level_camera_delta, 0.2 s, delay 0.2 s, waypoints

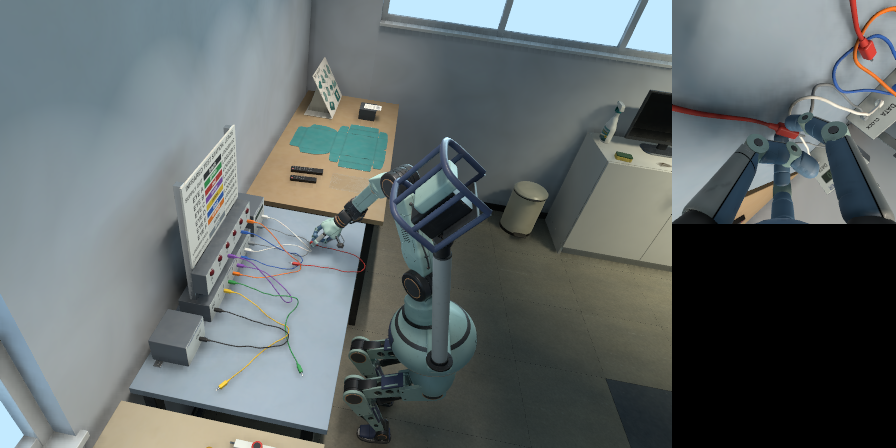R 27 1212 1425, -60 80 0, -80 -61 1, 18, tips 0 27 105, 12 3 144, -11 3 144. Base. Camera 1236, 6 61 79, 100 -10 0

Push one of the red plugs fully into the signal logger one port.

R532486492500497482485t500500500i488499494m512499495 B500500500
